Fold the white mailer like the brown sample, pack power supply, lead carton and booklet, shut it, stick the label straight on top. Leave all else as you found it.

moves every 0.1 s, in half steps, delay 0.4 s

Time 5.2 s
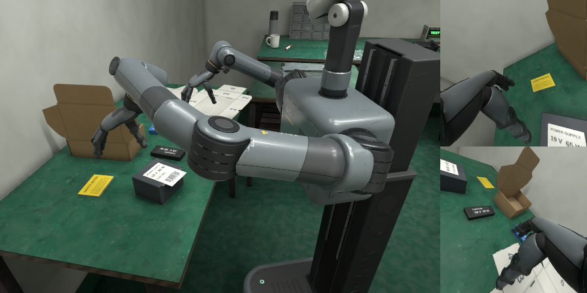C533 R478632537500600501401500483096t517487622i529606624m506607625r482607621e582624542 L430617432500600500599500516096t517513622i529394623m506393625r482393621e499572357

hold
R500496500 L500496500
R500484500e500484500 L500484500e500484500
R500468500e500466500 L500468500e500466500
R501454498e500456500 L501454498e500456500
R503446499e496454502 L501446498e500454500
R500446500e496456502 L500448500e502454501
R500456500e499458502 L500456500e500458500
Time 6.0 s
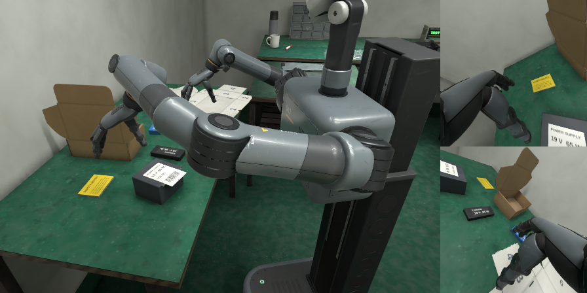C533 R478629537500600501401500483096t517487622i529606624m506607625r482607621e582623542 L430614432500600500599500516096t517513622i529394623m506393625r482393621e499571357

R500464500e501462498 L500464500e500462500
R500460500e500460500 L500460500e500460500
R501460498e500460500 L500460500e500460500
R501462498e501460498 L501462498e500460500
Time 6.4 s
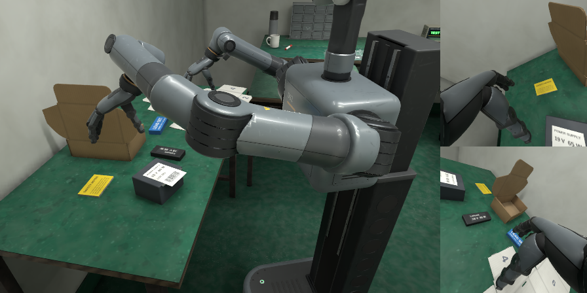C533 R478618537500600501401500483096t517487622i529606624m506607625r482607621e581613543 L430603432500600500599500516096t517513622i529394623m506393625r482393621e499561357

R500468500e504460498 L501468498e498462499
R500478500e505468496 L500478500e498470499
hold
hold
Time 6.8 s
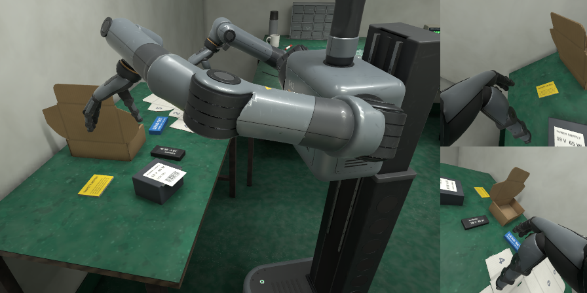C533 R478610537500600501401500483096t517487622i529606624m506607625r482607621e581604543 L430595432500600500599500516096t517513622i529394623m506393625r482393621e499553358

hold
hold
hold
hold
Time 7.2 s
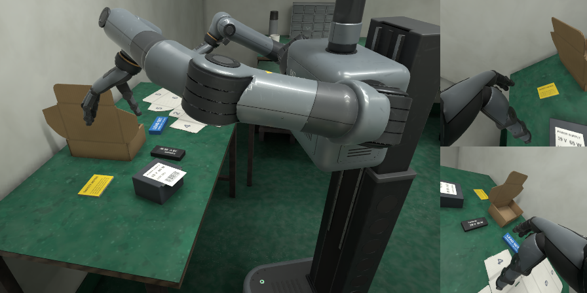C533 R478606537500600501401500483096t517487622i529606624m506607625r482607621e582598542 L430591432500600500599500516096t517513622i529394623m506393625r482393621e499547357

L504502505504500498500
L509508512510500494500
L518516524518500492500
L526520536528500488500e499520486
L536522546538498483500e498520487
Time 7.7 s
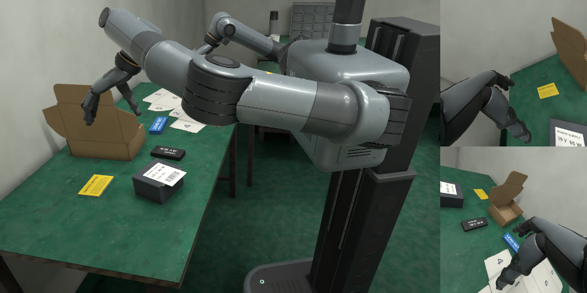C533 R478606537500600501401500483096t517487622i529606623m506607625r482607621e582598542 L430591432500600500599500516096t517513622i529394623m506393625r482393621e499547357

L544520556548494477500e499532478
L552514565557492470500e498542476
L558502568562488464500e500542477
L562488568569484457500e502548473
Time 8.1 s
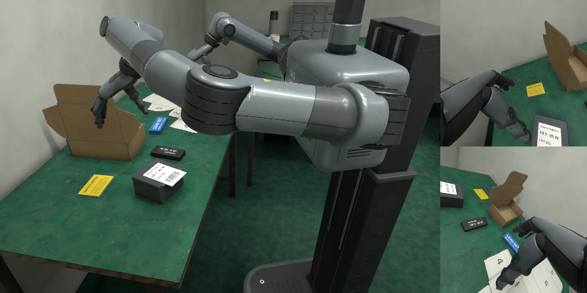C533 R478606537500600501401500483096t517487622i529606624m506607625r482607621e582598542 L435595439507598517598490515096t517513622i529394623m506393625r482393621e498550356

L561468566576480449500e504560470
L556448558579474440500e507562467
L547432543583468428500e513570466
L528416523586464420500e518570462
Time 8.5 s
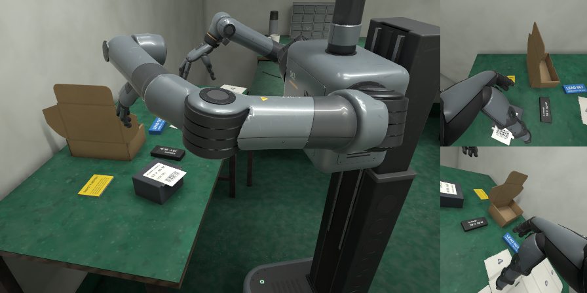C533 R478607537500600501401500483096t517487622i529606624m506607625r482607621e582598542 L447596454526579556592462512096t517513622i529394623m506393625r482393621e498557351

L505406499587460410500e524576463
L483406474588458401500e529578462
L459406444589458394500e537576461
L438418415588460389500e542578464
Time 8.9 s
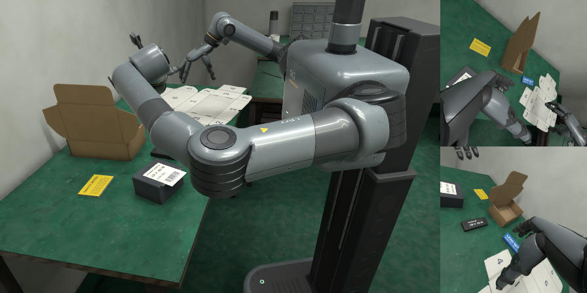C533 R478606537500600501401500483096t517487622i529606623m506607625r482607621e582598542 L458582467533517593562422493096t517513622i529394623m506393625r482393621e499570345

L421436389587462386500e547576467
L413470371586464384500e553574468
R500500500 L413510359585468381500e558570469
L419550356584470380500
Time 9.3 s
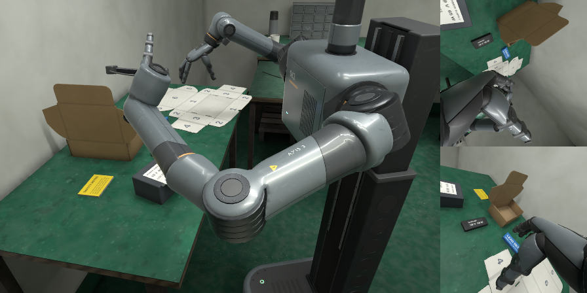C533 R478606537500600500401500483096t517487622i529606623m506607625r482607621e582598542 L452559459488447584505415447096t517513622i529394623m506393625r482393621e505585336

L437588362580472378500
L459616375578474379500e570556476
L482632383573476383500e573550478
L498620381560474396500e569538477
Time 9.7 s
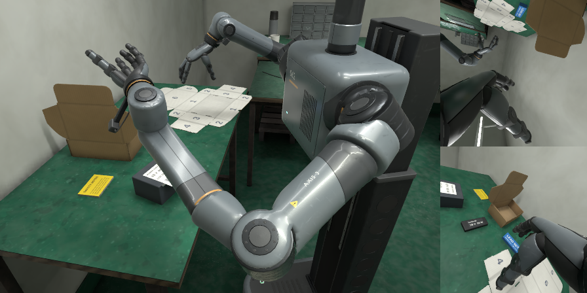C533 R478606537500600501401500483096t517487622i529606623m506607625r482607621e582598542 L431556429421451536472477407096t517513622i529394623m506393625r482393621e516600328

L505594369544470412500e561524475
L515568363529470427500e553510473
L531554375519476435500e550502474
L548548394516482440500e547498474
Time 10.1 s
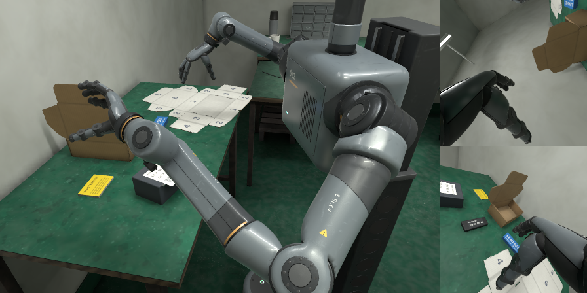C533 R478606537500600501401500483096t517487622i529606623m506607625r482607621e582598542 L422583402403523511501545411096t517513622i529394623m506393625r482393621e531611323

L563542412514488444500e546496476
L574532432511496449500e543494478
L580524447508500454500e539490481
L580518458506504457500e534490481
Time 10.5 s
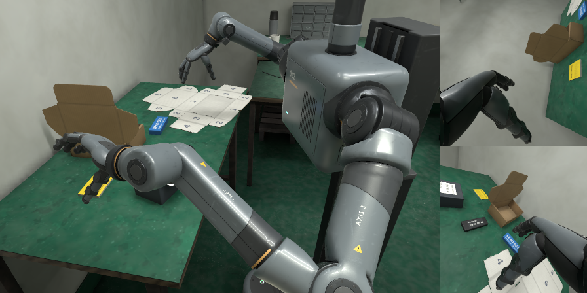C533 R478606537500600501401500483096t517487622i529606623m506607625r482607621e582598542 L428599374427568504543550425096t517513622i529394623m506393625r482393621e543614317

L579512467504506461500e531488483
L574506476503508467500e527490486
L568502482502510473500e523490488
L559500486501510478500e519490490
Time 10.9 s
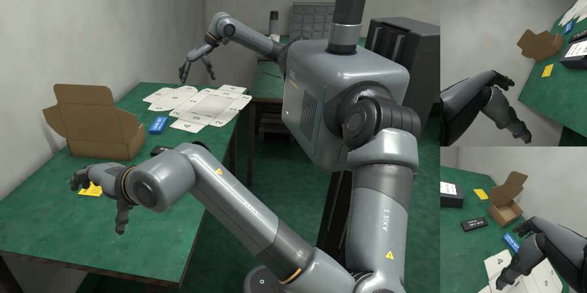C533 R478606537500600501401500483096t517487622i529606624m506607625r482607621e582598542 L445607360456589508562537430096t517513622i529394623m506393625r482393621e553613312

L551498488500508479500e517490491
L540498491500506484500
L529500494500506488500
L518498497
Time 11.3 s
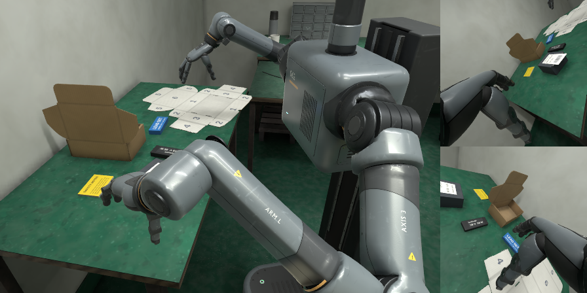C533 R478606537500600501401500483096t517487622i529606623m506607625r482607621e582598542 L461609356478597513564524427096t517513622i529394623m506393625r482393621e560611309

hold
hold
hold
hold
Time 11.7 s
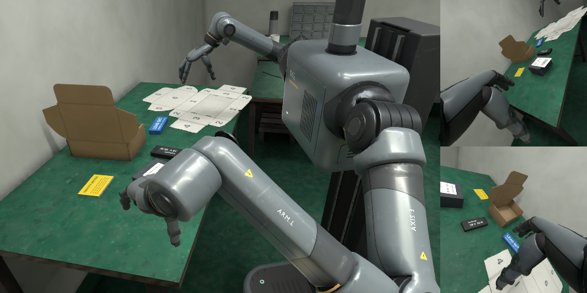C533 R478606537500600501401500483096t517487622i529606623m506607625r482607621e582598542 L470609354488598513563518424096t517513622i529394623m506393625r482393621e563610307

L500500500m500510501r500503501
Lm500534493r502523499
Li500501500m500555472r505557481
Lm500549458r504560456
Lm500526463r502537450
Lm500508480r500511466
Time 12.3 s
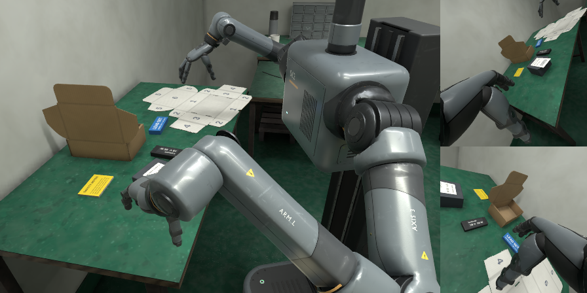C533 R478606537500600501401500483096t517487622i529606623m506607625r482607621e582598542 L470608354489598513563518424096t517513622i529394623m506395625r482394621e563610307

Lm500503492
Lm500501495r500500495
Lm500500496
Rm500491501r500497501
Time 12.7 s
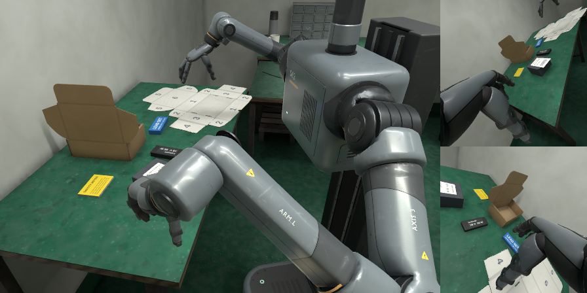C533 R478606537500600501401500483096t517487622i529606623m506607625r482607621e582598542 L470608354489598513563518424072t517513622i529395624m506454585r487459581e563610307

Rm500466493r502477499
Rm500445472r505443481
Ri500499500m500451458r504441456
Rm500473463r502462451
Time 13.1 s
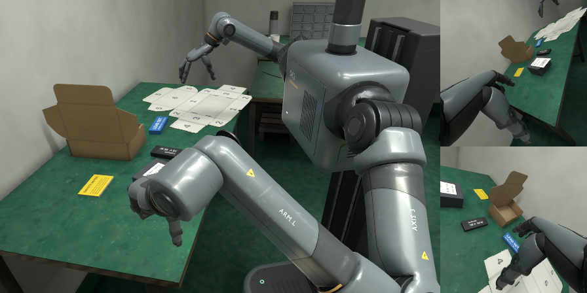C533 R478606537500600501401500483096t517487622i529606623m506607625r482607621e582598542 L470608354489598513563518424071t517513622i529395624m506457576r487460567e563610307

hold
Rm500497492
Rm500500495r500500495
R497500489500496500500t500504501i499491501m500500496r500501496 Lt500496501i499509501
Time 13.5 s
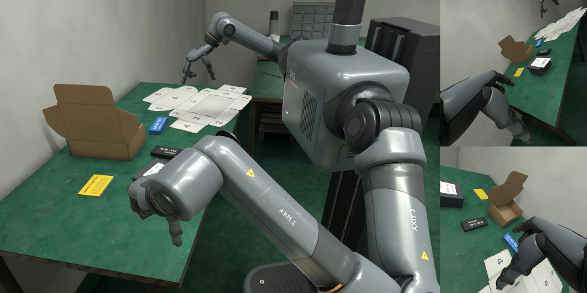C533 R478606537500600501401500483075t517487622i529605624m506552599r487551602e582598542 L470608354489598513563518424071t517513622i529395624m506456575r487460567e563610307

R484502456498482503500t500509502i499486502 Lt500491502i499514502
R473502424495470504500t500510501i499485497m500500499 Lt500490501i499515497
R468502412495466504500t500512500i499489494 Lt500488500i499511494
R468502412495466504500t500511495i500495495 Lt500489495i500505495
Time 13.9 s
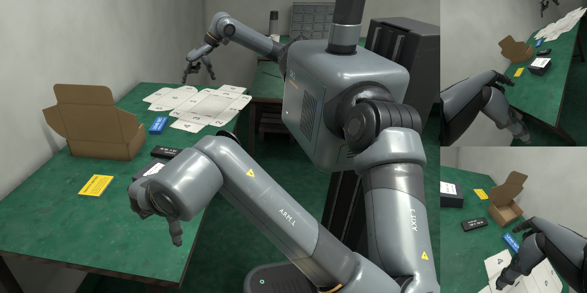C533 R478606537500600501401500483070t517487622i529605624m506543577r487539570e582598542 L470608354489598513563518424071t517513622i529395624m506456575r487460567e563610307

R471502411495466504500t500510498i500495498e459486515 Lt500490498i500505498
R473502410495466504500t500498500i500500499 Lt500502500i500500499
R475502412494466506500t500500499 Lt500500499
R475502412494466506500t500504499i500498500 L500500500501502498500t500496499i500502500
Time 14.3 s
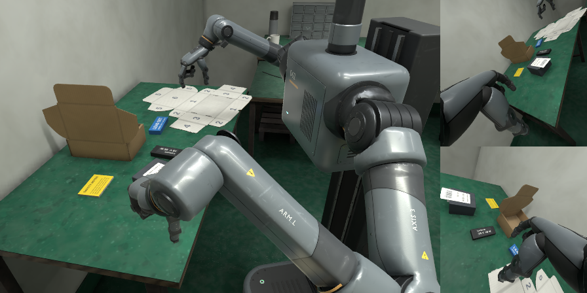C533 R473607524498600498406497465050t517499624i527587622m506544575r487540567e576598544 L470608354489598513563518424050t517501624i527413622m506456575r487460567e563610307

R473502410494466506500t500514498i499489499m500500497r500500497 Lt500486498i499511499m500500497r500500498
R473502410494466506500t500501497i500501500m500501500r500499500 Lt500499497i500499500m500500499r500500501
R472502412494466506500t500501500i500499499m500500499r500499500 Lt500499500i500501499r500500499
R472502412494464506500t500504500i500496499m500500498r500500498e430464505 Lt500496500i500504499m500500498r500500497
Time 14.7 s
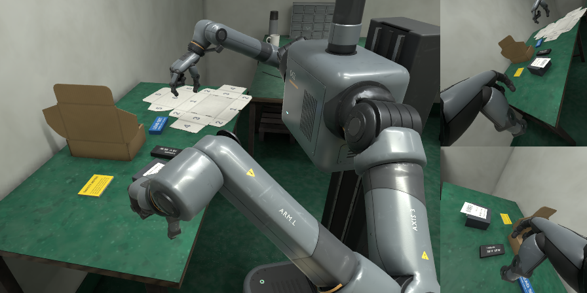C533 R467607504496600495418493443043t517504622i527585619m506544575r487540567e566595547 L470608354488598513563518424044t517496622i527415619m506456575r487460567e563610307

R472502412495464504500t500497498i500504500m500500501r500501501 Lt500503498i500496500m500500501r500500501
R471502411495466504500m500500502 Lr500500502
R471502411494466506500r500500502
R475500420494470506500 Li500498500m500500501
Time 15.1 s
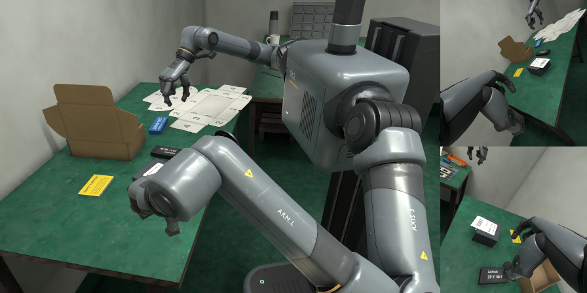C533 R461608485494599490436489424036t517511619i527582619m506544574r487540566e553591549 L470608354489598514562517424036t517489619i527418619m506456574r487460566e563609307

R486500453
hold
R500498500497498501500
hold
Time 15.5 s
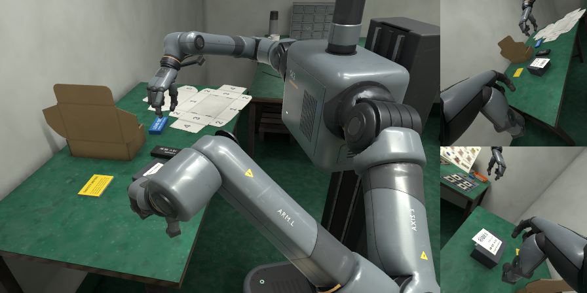C533 R454609464495599486461485409040t517508617i527585619m506544575r487540567e531583547 L470608354489598514562517424040t517492617i527415619m506456574r487460567e563609307

R500500500
hold
B498500504
B495500509
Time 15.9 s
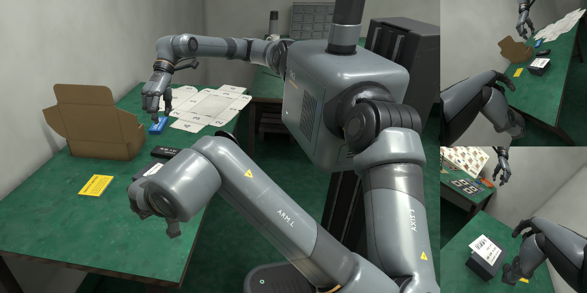C533 R453608460494599484466483408040t517508617i527585619m506544575r487540567e529584546 L470608354489598514562517424040t517492617i527415619m506456575r487460567e563609307

B491500515
B488500521
R501498498 B485500526
B482499532
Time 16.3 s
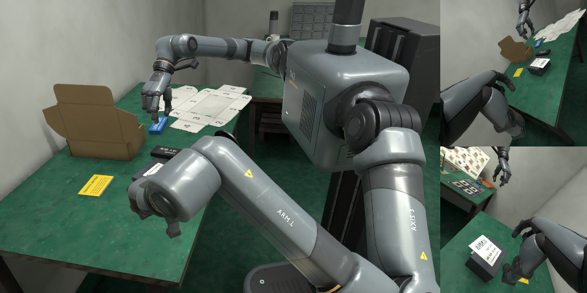C533 R453609460495598484466483408040t517508617i527585619m506544575r487540567e530584546 L470609354489598514562517424040t517492617i527415619m506456575r487460567e563609307

L501500498 B479499536
B477499541
R503498499 B474499544
L502498501498498499500 B471499549
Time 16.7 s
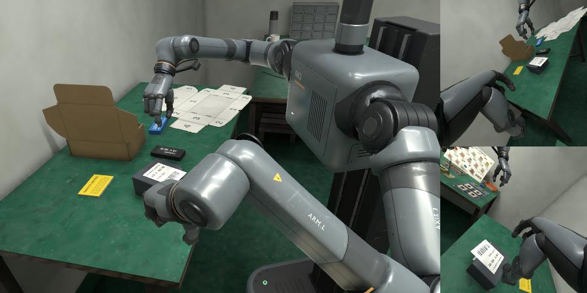C533 R456609453495598483471483406040t517508617i527585619m506544575r487540567e528584544 L480609349489598513566517427040t517492617i527415619m506456575r487460567e575609307

B468498554
L503498502500500500500 B465498559
R503500499 L503500499 B463498562
B461498564
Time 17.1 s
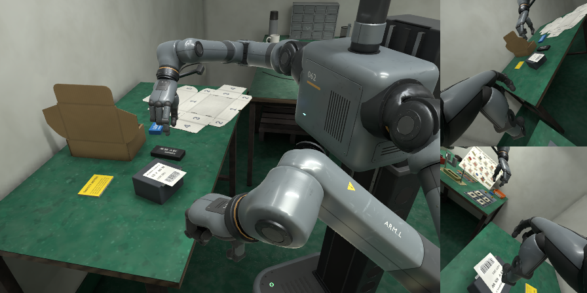C533 R463609440498598483482483403040t517508617i527585619m506544575r487540567e523584538 L499609339487598512575517436040t517492617i527415619m506456575r487460567e599609309

B459497569
B457497573
R502498501 B456497575
L503498502 B455497576
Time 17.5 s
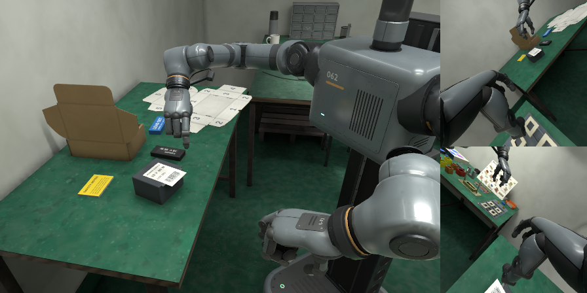C533 R480609421501598483502483402040t517508617i527585619m506544575r487540567e518584528 L535609329486599509586517452040t517492617i527415619m506456575r487460567e643609321

B453496580
B451496583
B450496583
B450496583
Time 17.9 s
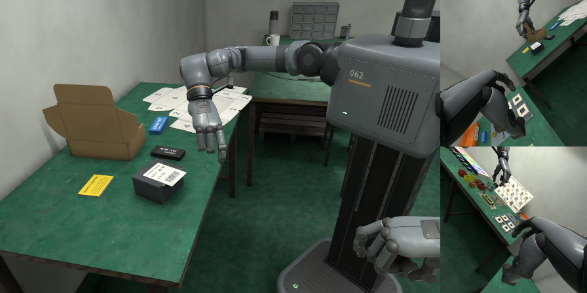C533 R502608403505598483524483404040t517508617i527585619m506544575r487540567e516584516 L576609326484599505595517472040t517492617i527415619m506456575r487460567e683609343

R499500502 B449496585
B449495585
B449495586
B449495586
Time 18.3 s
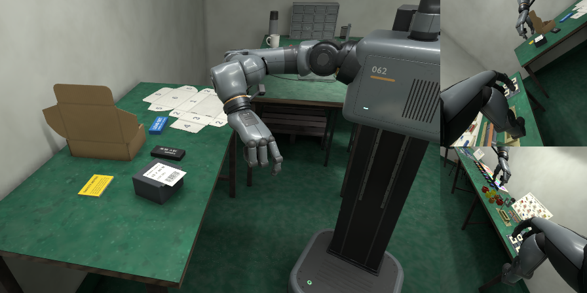C533 R527609391508599485544483412040t517508617i527585619m506544575r487540567e515584506 L616609332483599502598517494040t517492617i527415619m506456575r487460567e713609368

B449495583
B450495582
B451495581
B452496580
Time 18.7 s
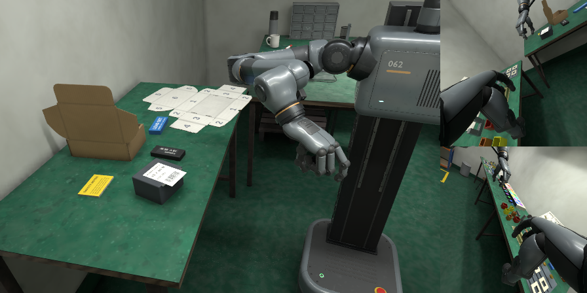C533 R563609384512598488568483429040t517508617i527585619m506544575r487540567e519584489 L666609354483599497596517523040t517492617i527415619m506456575r487460567e751609423

B453496578
B454496577
B455496575
B457496571
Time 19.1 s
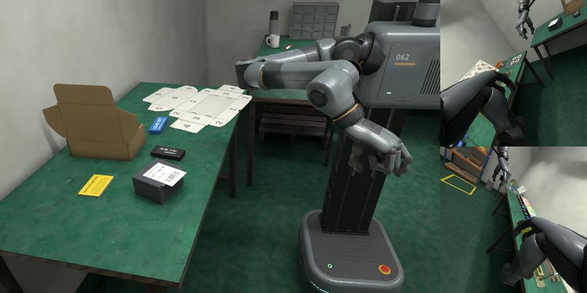C533 R595609388515598491584483448040t517508617i527585619m506544575r487540567e526584478 L703609384485599493587517546040t517492617i527415619m506456575r487460567e767609472

B459496568
B461497565
B463497559
B465497555
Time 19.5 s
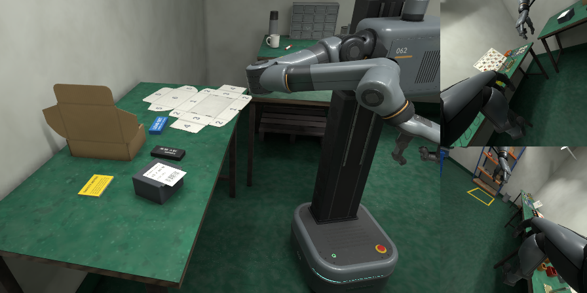C533 R620609396516598495593483467040t517508617i527585619m506544575r487540567e533584471 L726609415487599490575517563040t517492617i527415619m506456575r487460567e771609508

L498500499 B468497551
R498500499 B470498546
L499500497 B473498540
B475498535
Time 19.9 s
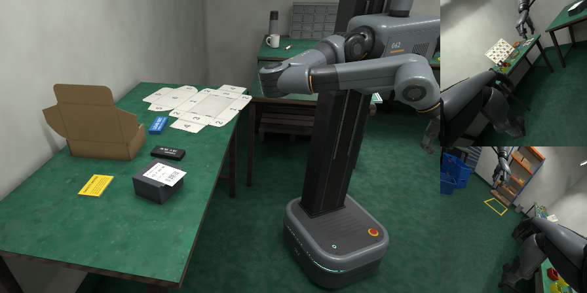C533 R645609411517598499598483489040t517508617i527585619m506544575r487540567e544584463 L744609454489599487559517579040t517492617i527415619m506456575r487460567e765609559

R498500499 B479499531
B482499525
L499500497 B485499522
R499502497 B487499519
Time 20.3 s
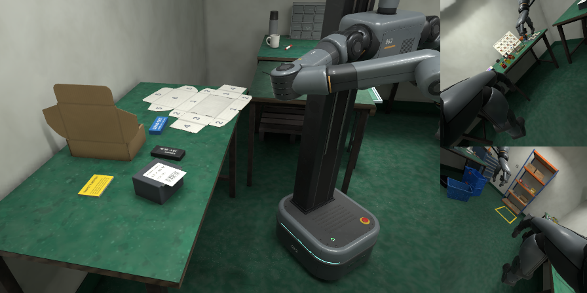C533 R658608422517598501598483503040t517508617i527585619m506544575r487540567e549584461 L750609478491599485547517586040t517492617i527415619m506456575r487460567e758609581

L499500497 B490499514
R498500499 B494499509
hold
hold
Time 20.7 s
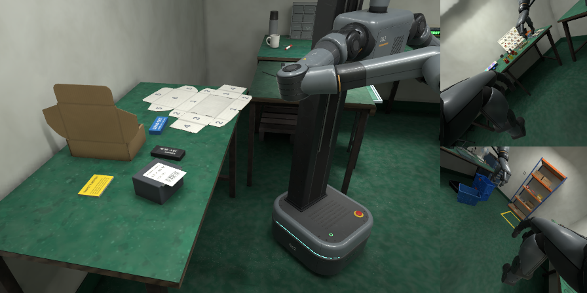C533 R665608432517598503598483512040t517508617i527585619m506544575r487540567e554584460 L751608496493599485539517591040t517492617i527415619m506456575r487460567e750609599

B500499498
B500499494
B500499487
B500499482
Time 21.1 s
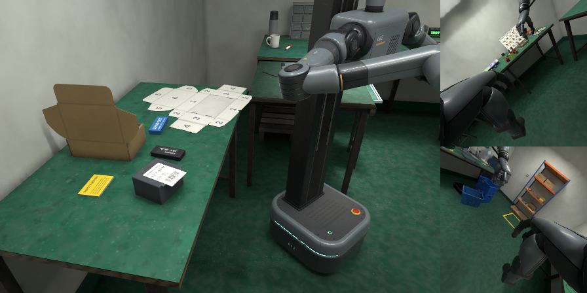C533 R666608435517598503597483514040t517508617i527585619m506544575r487540567e554584460 L751608501493599484537517592040t517492617i527415619m506456575r487460567e748609605

B500499477
R498500499 L499500497 B500499473
B500499468
B499499464
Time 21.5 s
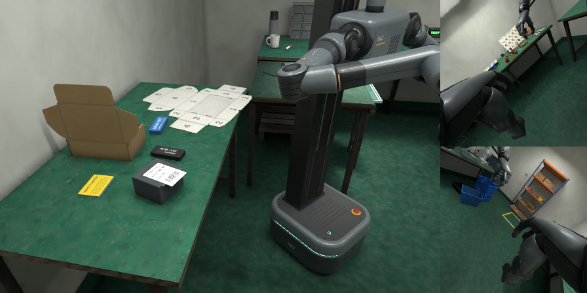C533 R664609434517598503598483513040t517508617i527585619m506544575r487540567e553584461 L750608499493599485538517591040t517492617i527415619m506456575r487460567e748609602

B499499460
R498500499 B500499456
R498500499 L498500499 B500499451
R498500499500502500500 B499499449
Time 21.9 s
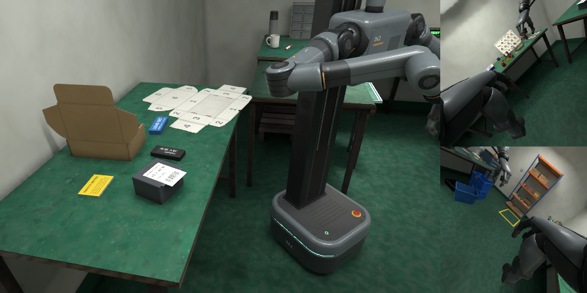C533 R654609432517598501598483505040t517508617i527585619m506544575r487540567e545584468 L745609489492599485545517588040t517492617i527415619m506456575r487460567e751609593

B499499446
B499499441
B499499437
L498500499500502500500 B499499435
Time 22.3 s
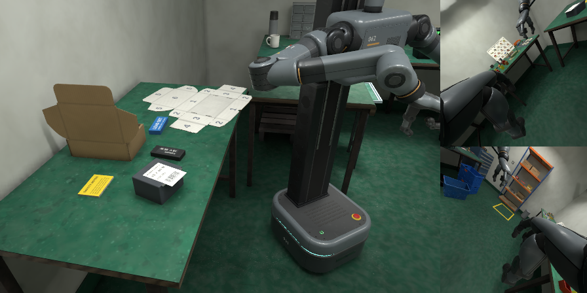C533 R634609430517598499598483490040t517508617i527585619m506544575r487540567e530584485 L732609473490599487558517580040t517492617i527415619m506456575r487460567e755609572

B499499432
B499499429
B499499426
B498499424
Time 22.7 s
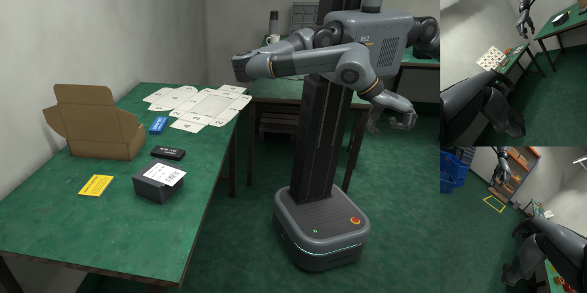C533 R610608432517598495594483472040t517508617i527585619m506544575r487540567e517584506 L715608457487599489571517568040t517492617i527415619m506456575r487460567e754609550

B498499422
R499500502 B498499419
B499499417
B499499415
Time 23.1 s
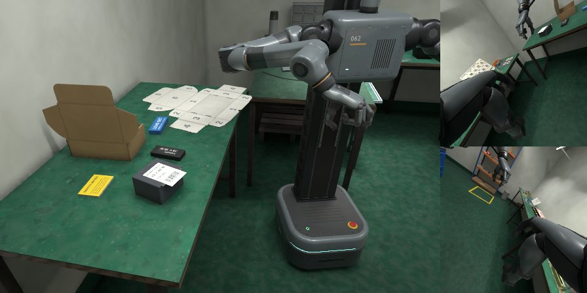C533 R586609439516598492587483455040t517508617i527585619m506544575r487540567e510584525 L693609444485599491583517553040t517492617i527415619m506456575r487460567e751609530

B499498414
L500500500 B498498413
B498498412
B499498411
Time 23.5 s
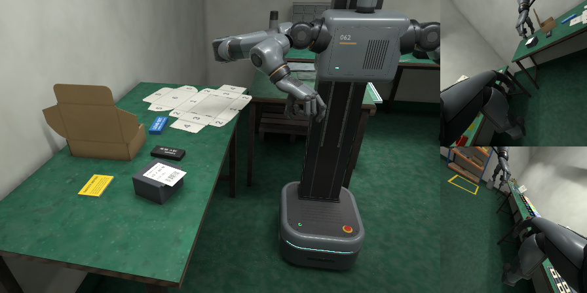C533 R555609456513598489572483433040t517508617i527585619m506544575r487540567e504584564 L659608432484599496594517529040t517492617i527415619m506456575r487460567e736609497

B499498410
B499498411
B499498412
B499498411
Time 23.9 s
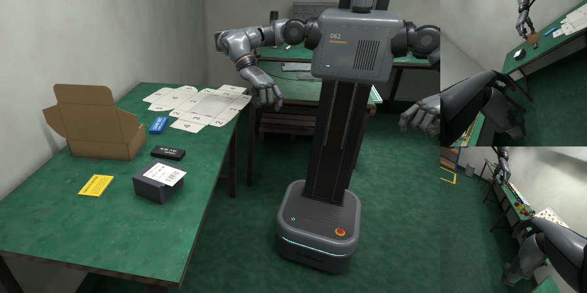C533 R533609477510598486555483418040t517508617i527585619m506544575r487540567e507584589 L630609430483599499598517507040t517492617i527415619m506456575r487460567e721609478

B499498412
B499498413
B499498414
B499498415
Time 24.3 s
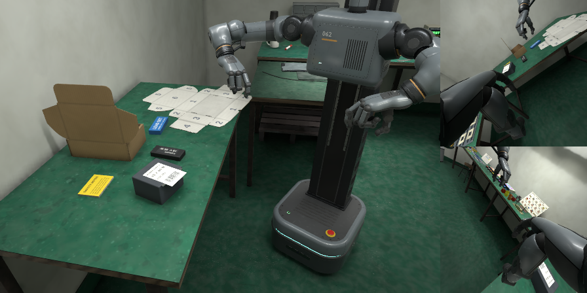C533 R514609506506598484532483407040t517508617i527585619m506544575r487540567e518584622 L595609436484599504597517481040t517492617i527415619m506456575r487460567e696609458

B500498417
B500498419
B499498422
B498498424
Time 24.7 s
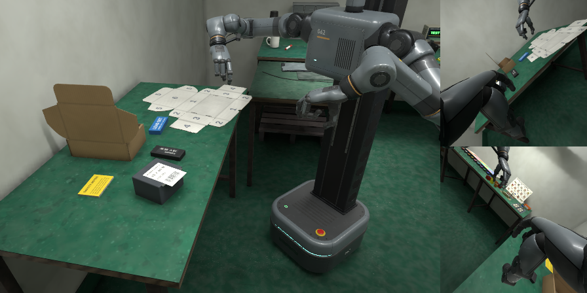C533 R503609544501598483503483402040t517508617i527585619m506544575r487540567e543584655 L560609452485599508587517453040t517492617i527415619m506456575r487460567e659609444

B498497425
B499497427
B499497431
R498500499 B498497436
